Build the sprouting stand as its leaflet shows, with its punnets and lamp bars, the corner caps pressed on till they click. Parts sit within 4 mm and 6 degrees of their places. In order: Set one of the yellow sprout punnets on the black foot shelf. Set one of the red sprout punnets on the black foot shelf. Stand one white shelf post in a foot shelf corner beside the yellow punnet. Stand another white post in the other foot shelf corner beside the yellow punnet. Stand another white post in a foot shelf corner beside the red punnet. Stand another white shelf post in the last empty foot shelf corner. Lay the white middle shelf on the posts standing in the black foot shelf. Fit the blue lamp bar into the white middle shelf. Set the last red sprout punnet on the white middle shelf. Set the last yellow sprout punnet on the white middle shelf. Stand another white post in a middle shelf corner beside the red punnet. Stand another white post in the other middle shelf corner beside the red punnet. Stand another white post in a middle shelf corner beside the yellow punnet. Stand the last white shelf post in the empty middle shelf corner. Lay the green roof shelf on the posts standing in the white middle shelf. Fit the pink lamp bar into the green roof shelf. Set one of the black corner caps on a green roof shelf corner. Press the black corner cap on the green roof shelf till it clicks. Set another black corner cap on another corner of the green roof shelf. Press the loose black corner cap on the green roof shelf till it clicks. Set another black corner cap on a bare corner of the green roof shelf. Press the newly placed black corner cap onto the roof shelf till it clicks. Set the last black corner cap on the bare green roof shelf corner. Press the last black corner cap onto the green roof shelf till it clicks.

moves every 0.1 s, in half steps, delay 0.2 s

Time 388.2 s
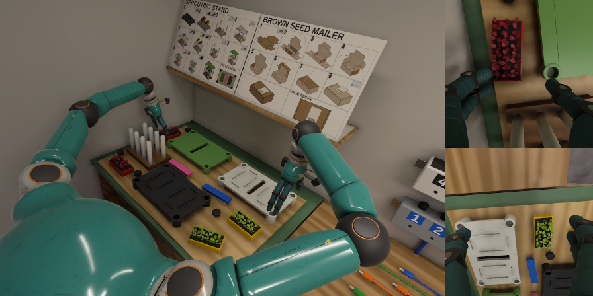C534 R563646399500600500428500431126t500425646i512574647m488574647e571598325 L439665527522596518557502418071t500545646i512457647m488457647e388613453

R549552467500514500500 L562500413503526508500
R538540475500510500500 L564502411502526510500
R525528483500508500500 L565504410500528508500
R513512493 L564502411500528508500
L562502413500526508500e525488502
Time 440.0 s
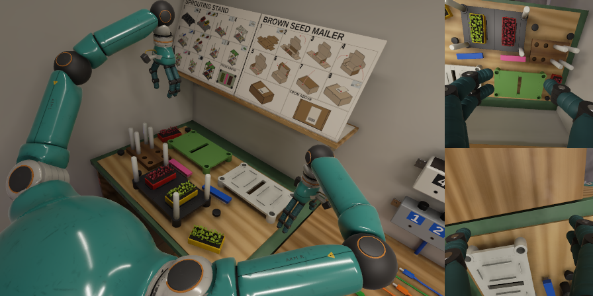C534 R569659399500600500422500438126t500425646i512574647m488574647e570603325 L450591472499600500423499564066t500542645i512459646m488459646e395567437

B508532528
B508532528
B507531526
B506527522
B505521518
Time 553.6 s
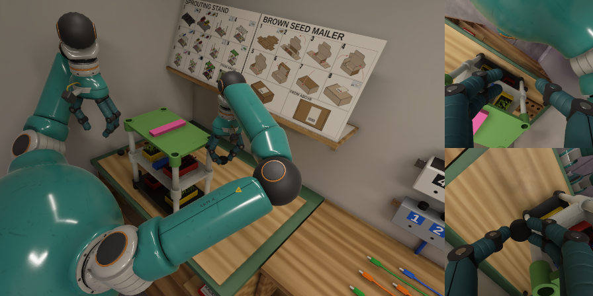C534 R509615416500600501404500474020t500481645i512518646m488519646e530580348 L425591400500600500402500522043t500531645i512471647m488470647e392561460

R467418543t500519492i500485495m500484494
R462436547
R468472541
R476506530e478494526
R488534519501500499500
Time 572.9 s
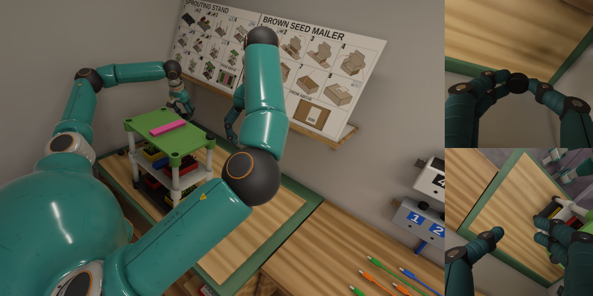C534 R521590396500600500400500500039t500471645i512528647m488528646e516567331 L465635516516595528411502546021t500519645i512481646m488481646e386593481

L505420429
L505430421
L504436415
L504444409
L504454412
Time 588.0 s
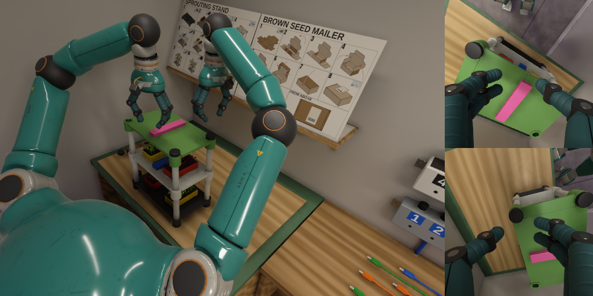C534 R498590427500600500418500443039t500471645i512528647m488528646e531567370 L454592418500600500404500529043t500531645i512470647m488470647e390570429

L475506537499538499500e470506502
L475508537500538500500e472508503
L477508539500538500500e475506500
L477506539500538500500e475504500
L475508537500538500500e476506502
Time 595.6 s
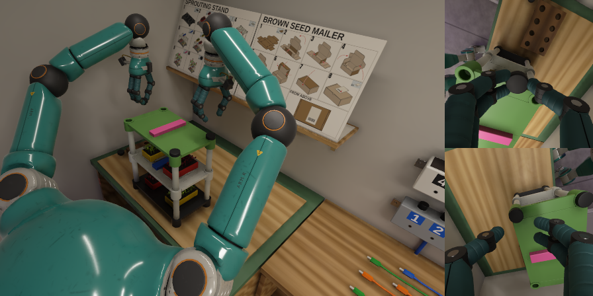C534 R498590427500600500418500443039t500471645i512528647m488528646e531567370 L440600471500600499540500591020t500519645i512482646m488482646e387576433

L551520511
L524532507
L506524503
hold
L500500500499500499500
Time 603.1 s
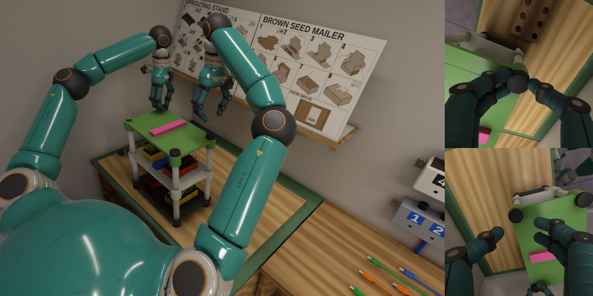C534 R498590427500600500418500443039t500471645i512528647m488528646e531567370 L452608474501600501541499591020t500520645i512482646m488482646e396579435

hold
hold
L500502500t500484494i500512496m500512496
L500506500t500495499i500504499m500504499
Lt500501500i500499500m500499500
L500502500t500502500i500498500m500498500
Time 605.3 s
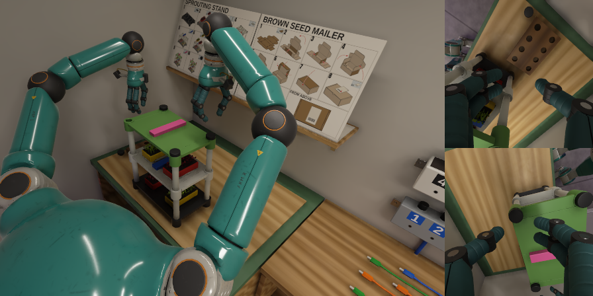C534 R498590427500600500418500443039t500471645i512528647m488528646e531567370 L422621487501600501513499599043t500531645i512470647m488470647e372586435

L428568534500480500500
L433570532500482500500
L441574526500484500500
L449578523500486500500e473522496
L463582517500490500500
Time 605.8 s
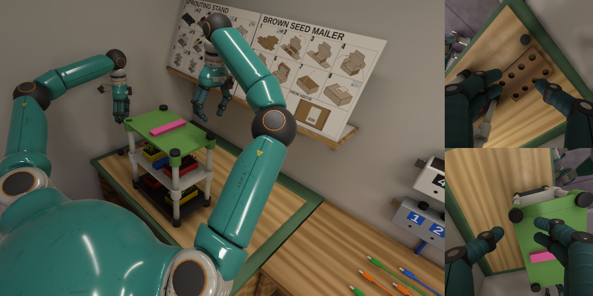C534 R498590427500600500418500443039t500471645i512528647m488528646e531567370 L403640495501600500496500600043t500531645i512470647m488470647e361595435

L475584512500494500500
L486586506500496500500
L494582503
L497570500
L500552500
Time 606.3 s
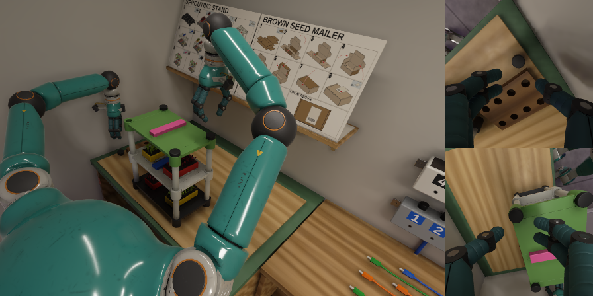C534 R498590427500600500418500443039t500471645i512528647m488528646e531567370 L396662499501600500488500599043t500531645i512470647m488470647e357602436

L500528500
hold
hold
hold
hold
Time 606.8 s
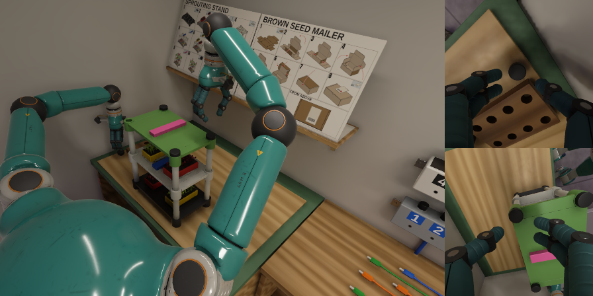C534 R498590427500600500418500443039t500471645i512528647m488528646e531567370 L395672499501600500488500599043t500531645i512470647m488470647e357605436

L501520499
L500540497501498501500t500496500i500504500m500505500e501504501
L499550499t500495500i500505500
L500540500500500500500i500505500m500505500
L500526500t500495500i500505500m500505500
Lt500495500i500505500m500505500
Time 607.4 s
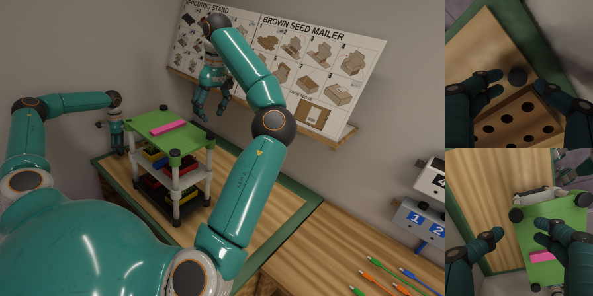C534 R498590427500600500418500443039t500471645i512528647m488528646e531567370 L395679499500600501487499599036t500527645i512473647m488474647e357607437

Li500505500m500505500
Lt500495500i500505500m500505500
Lt500496500i500505500m500505500
Lt500501500i500505500m500505500
Lt500496499i500503499m500504499
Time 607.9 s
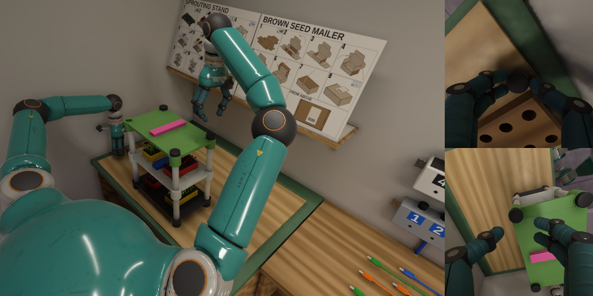C534 R498590427500600500418500443039t500471645i512528647m488528646e531567370 L395681499500600501488499599023t500521646i512480647m488480647e357607437

L500496500t500488496i500508497m500509497
L500476500t500479491i500513494m500513494
L500450500t500478490i500514494m500515493
L503420497t500478490i500516494m500516493
L504400493t500479491
L505394489
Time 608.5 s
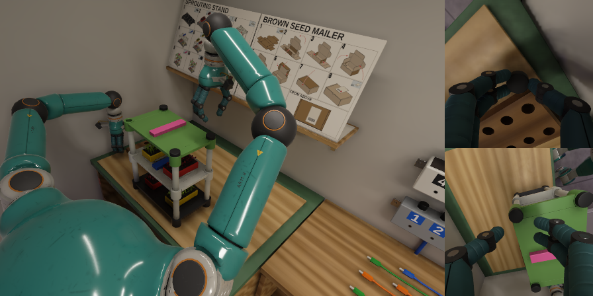C534 R498590427500600500418500443039t500471645i512528647m488528646e531567370 L395674498500600501488499599020t500519645i512482646m488482646e356604436

L511392483e504458490
L515396476
L519398469
L523404461
L528408454
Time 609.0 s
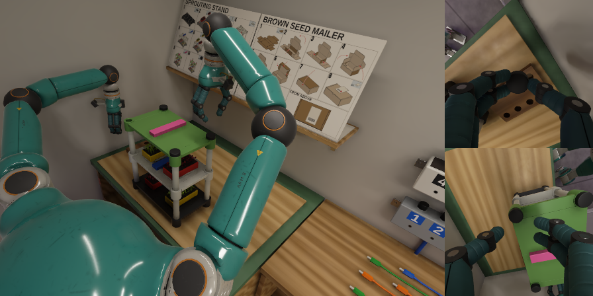C534 R498590427500600500418500443039t500471645i512528647m488528646e531567370 L398646494501600501488499599020t500519645i512482646m488482646e356594433

L532412447
L537416441e508466489
L540424436e511464489
L543430433e513468490
L544436429e514472491
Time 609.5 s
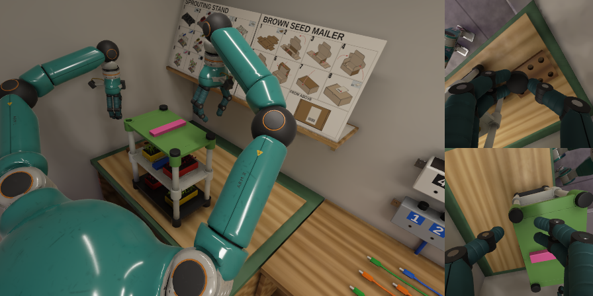C534 R498590427500600500418500443039t500471645i512528647m488528646e531567370 L407622480501600501488499599020t500519645i512482646m488482646e358586430

L546440424e515472493
L548444422e518472493
L550448423500500500500e524468493
L543460430
L537472441
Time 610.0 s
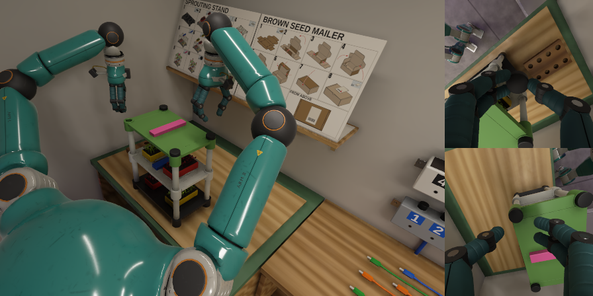C534 R498590427500600500418500443039t500471645i512528647m488528646e531567370 L420605460501600501488500599020t500519645i512482646m488482646e362578427

L523500461
L512522481
L503520494
L501508499
hold
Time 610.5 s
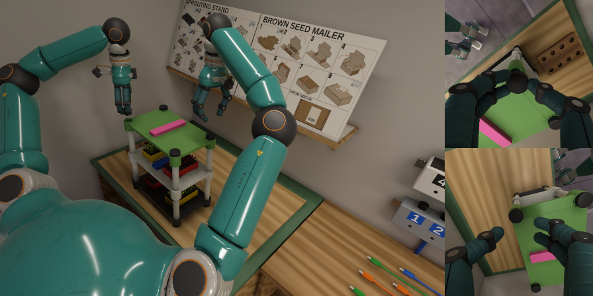C534 R498590427500600500418500443039t500471645i512528647m488528646e531567370 L428603449501600501488500599020t500519645i512482646m488482646e364576427

L500500500
hold
L501504499
L503508497499500501500
L503514497
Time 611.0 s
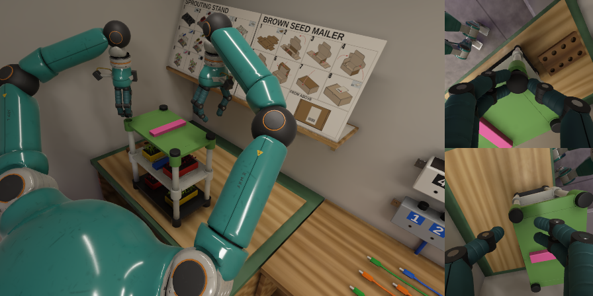C534 R498590427500600500418500443039t500471645i512528647m488528646e531567370 L428604449501600500488500599020t500519645i512482646m488482646e364577427

L501518499
L499522501
L499522501
L500514500
hold
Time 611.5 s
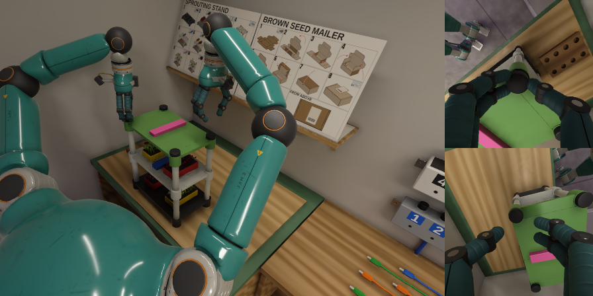C534 R498590427500600500418500443039t500471645i512528647m488528646e531567370 L428609448500600500488500599020t500519645i512482646m488482646e363578428

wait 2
Lt500485494i500512496m500512496
L500502500t500495498i500504499m500504499
Lt500501500i500499500m500499500
Lt500502500i500498500m500498500
Lt500503500i500497500m500497500
Li500497500m500497500
Lt500502500i500497500
L500496500m500498500
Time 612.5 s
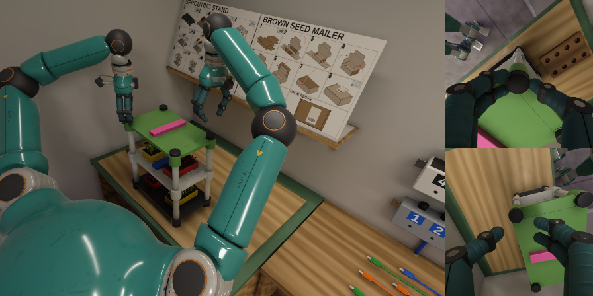C534 R498590427500600500418500443039t500471645i512528647m488528646e531567370 L428609448500600500488500599026t500523645i512479646m488479646e363579428

L500482500i500499500m500498500
L500472500i500499500m500498500e508484494
L500478500t500501500
Li500499500
hold
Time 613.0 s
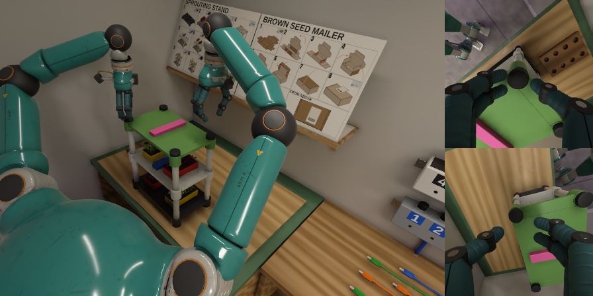C534 R498590427500600500418500443039t500471645i512528647m488528646e531567370 L428605448501600500488500599030t500524645i512477646m488477646e364576427

Lt500497501i500503501m500503501
Lt500491501i500504501m500504501
Lt500496500i500504500
Lt500495500i500506500m500505500
Lt500499500i500503500m500503500
Lt500494498i500504498m500504498
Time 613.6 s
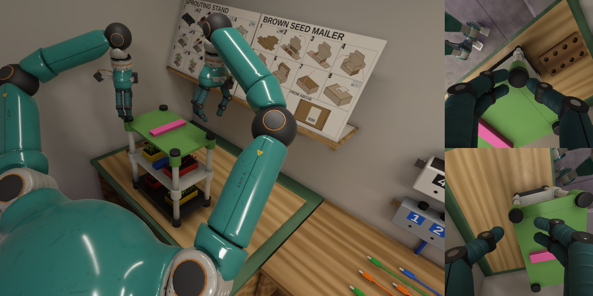C534 R498590427500600500418500443039t500471645i512528647m488528646e531567370 L428605448500600500488500599021t500519645i512480647m488480647e364576427

Lt500498500i500503500m500504500
Lt500494498i500506498m500506498
Lt500489495i500510497m500510497
Lt500499500i500501500m500501500
L500502500t500504502m500498501
L500510500i500495502
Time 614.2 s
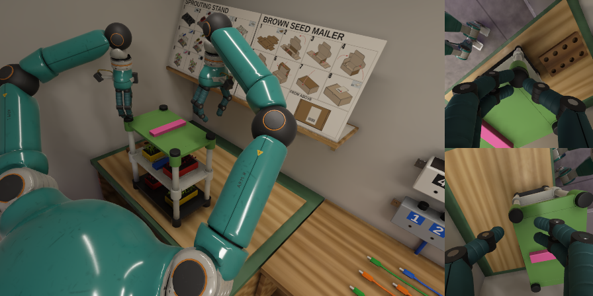C534 R498590427500600500418500443039t500471645i512528647m488528646e531567370 L428605448500600500488500599003t500509642i512489644m488489645e364576427

L500518500m500497501
L500520500
L500524503
L499528504i500497502m500497502
L499534504i500496503m500496503
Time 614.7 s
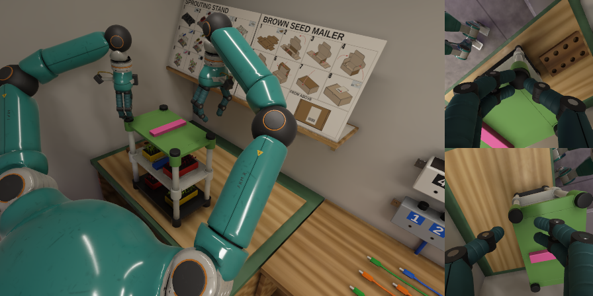C534 R498590426500600500418500443039t500471645i512528647m488528646e531567370 L428606448501600500488500599010t500515645i512488645m488488645e363577427

Li500495503m500495503
L499530507t500495499i500498502m500498502
L499516507t500492497i500500501m500500501
L499500507t500490496i500501500m500502500
L499494504t500496498i500498501m500498501
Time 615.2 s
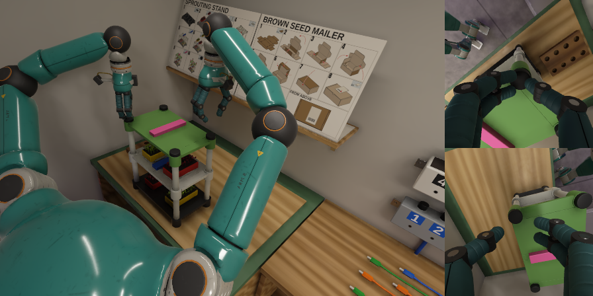C534 R498590426500600500418500443039t500471645i512528647m488528646e531567370 L428606448501600500488500599010t500516645i512489644m488489644e363577428

L500490500t500506500i500492501m500492501
Lt500516503i500487502m500486502
L501498499i500488502
L500504500t500509501i500492501m500492501
L499506501
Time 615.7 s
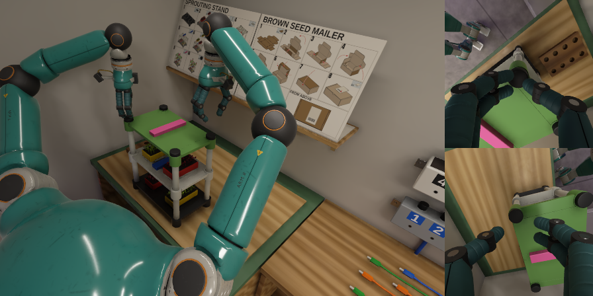C534 R498590427500600500418500443039t500471645i512528647m488528646e531567370 L428605448500600500488500599022t500520645i512481646m488481646e364577428

L499510501t500502500
L500516500t500496500i500505500m500504500
L500518500i500505500
L500514500i500505500m500505500
L500508500t500496500i500505500m500505500
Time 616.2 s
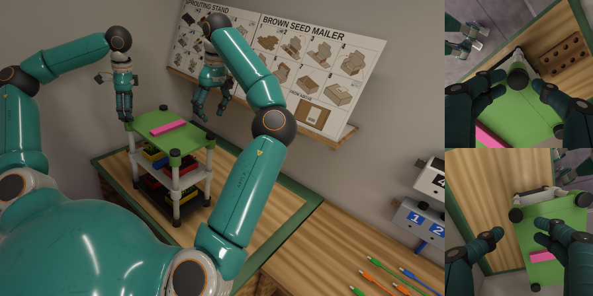C534 R498590427500600500418500443039t500471645i512528647m488528646e531567370 L428608448500600500488500599030t500524645i512477647m488477646e363578428

Lt500496500i500505500m500505500
Lt500501500i500505500m500500501
Lt500496499i500503499m500503499
Lt500487495i500509496m500509497
Lt500479491i500514494m500514494
L500498500t500478491i500515494m500515494
L500494500i500515494m500515494
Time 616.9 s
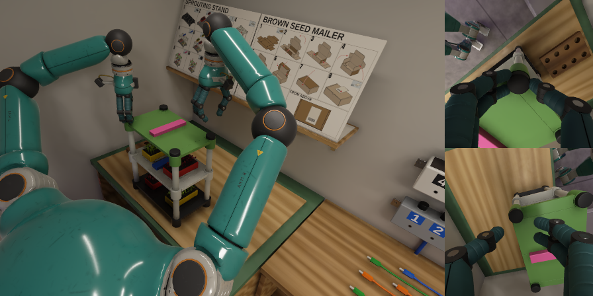C534 R498590427500600500418500443039t500471645i512528647m488528646e531567370 L428609448500600500488500599021t500520645i512483646m488482646e363579428

hold
L500496500i500516494
hold
hold
R503496480t500495500i500504500m500505500 L500502500t500485494i500512496m500512496
R505488457t500489500i500510500m500510500 L500506500t500495498i500504499m500504499e499496496
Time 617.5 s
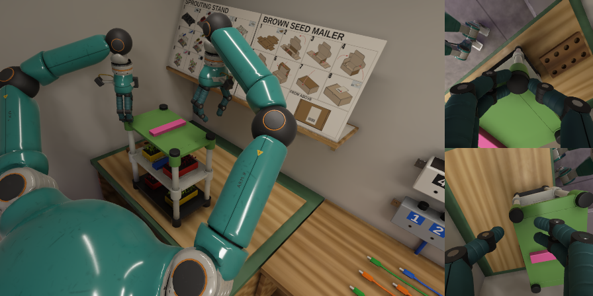C534 R498590427500600500418500443039t500471645i512528647m488528646e531567370 L428608448500600500488500599020t500520645i512483646m488482646e363578428

R508482432e536484454 Lt500501500i500499500m500499500
R509478416e542478440 Lt500502500i500498500m500498500
R509476411e540478436 L500502500t500503500i500497500m500497500
R510478415e534480439 L500498500t500504500i500496500m500496500
R509484433e523486450 L500478500t500507500i500491500m500492500
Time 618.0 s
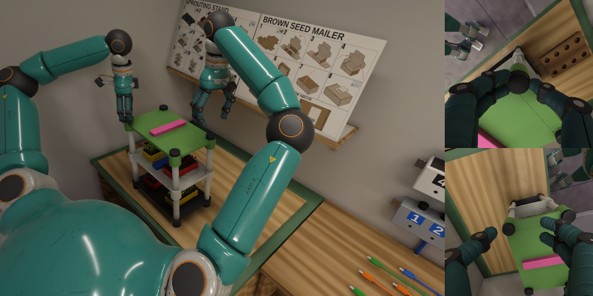C534 R500585411500600501418500443058t500461645i512537647m488537646e541562357 L428609448501600500488500599024t500522645i512481647m488480646e363578427

R505486452e515490464 L497458503t500504500i500494500m500494500
R502494475e505494483 L482460510t500511500i500488500m500488500
L462472519t500511500i500488500m500488500
L434494531t500510500i500489500
L414510539e446518484
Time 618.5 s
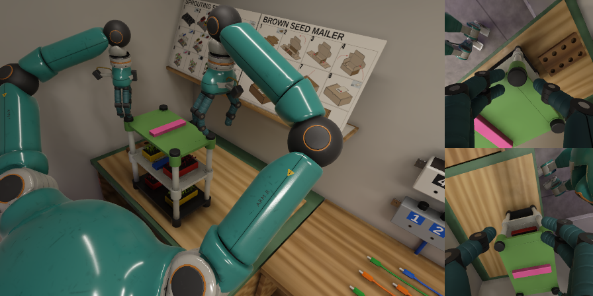C534 R501582397500600500418500443059t500461645i512537646m488537646e545560349 L425602450500600500488500599043t500531645i512471647m488470646e363576426

L406520545e440516475
L403520545e444516474
L406518545e452516475
L410518544e459516479
L428514534e470512485
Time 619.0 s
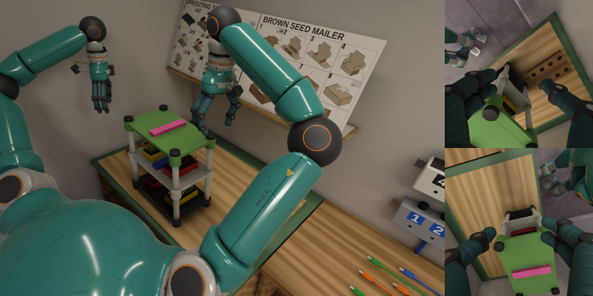C534 R501582398500600500418500443059t500461645i512537646m488537646e545560349 L401605460501600499488501599059t500539645i512462647m488463646e348581420

L447510523e480508489
L473506513
L493502504
hold
hold
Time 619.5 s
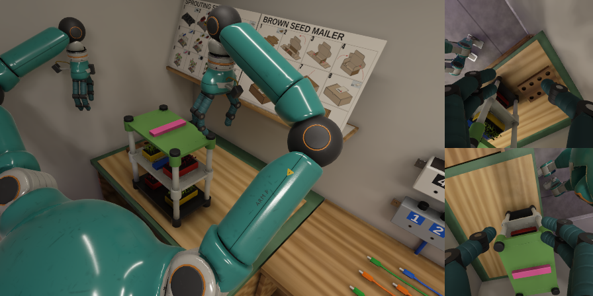C534 R501582398500600500418500443060t500461645i512537646m488537646e545560349 L387608467501600500488500599059t500539645i512462647m488463646e343583418

hold
hold
L500500500
hold
hold
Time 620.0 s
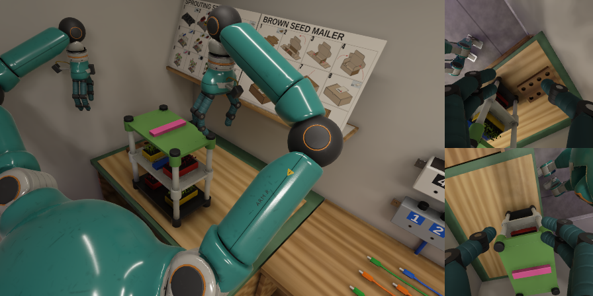C534 R501582398500600500418500443060t500461645i512537646m488537646e545560349 L387608467500600500488500599059t500539645i512462647m488463646e343583418

hold
hold
hold
hold
hold
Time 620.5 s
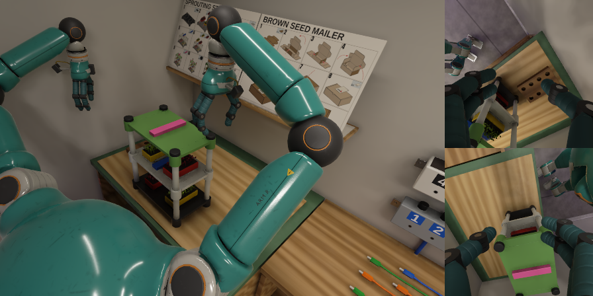C534 R501582398500600500418500443060t500461645i512537646m488537646e545560349 L387608467500600500488500599059t500539645i512462647m488463646e343583418

done
